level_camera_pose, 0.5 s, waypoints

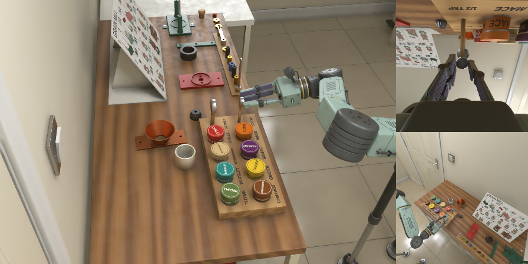R 156 844 1009, -97 21 -9, 10 2 -99, 26. Base. Camera 1817, 1 70 72, 100 -1 0
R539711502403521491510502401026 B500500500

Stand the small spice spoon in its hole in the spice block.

R539714502403521491510502401018
